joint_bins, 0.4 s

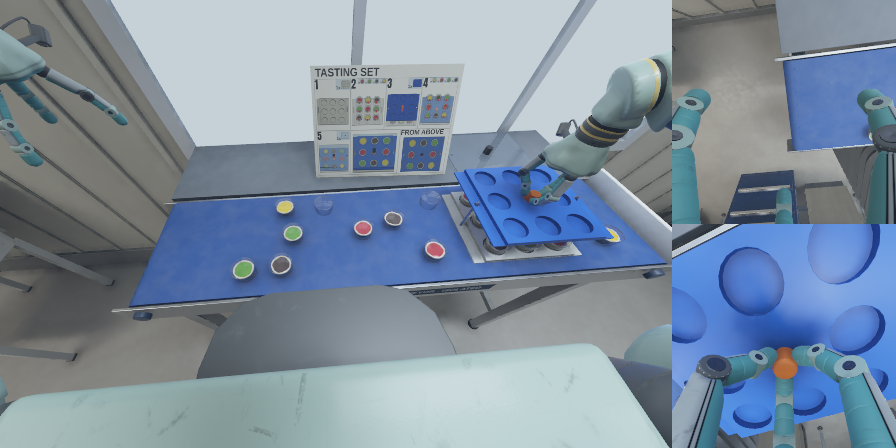R joints 107 77 -102 96 -124 115 -58, 425 -503 116, 0 0 -100, -78 -63 0, 16, tips 0 -15 145, 15 8 146, -14 9 147. L joints 125 53 -112 68 -120 130 -100, 520 456 272, 0 0 -100, 39 -92 0, 142, tips 0 82 147, 71 -41 147, -71 -41 147. Torso joints 363. Base. Camera 98 -7 507, 58 -5 -81, -8 -100 0

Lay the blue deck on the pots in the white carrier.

121 129 128 129 130 118 133 23 128 128 128 128 128 128 128 128 128 128 128 128 128 128 128 128 255 128 128 128 128 128 128 128 128 128 128 128 128 128
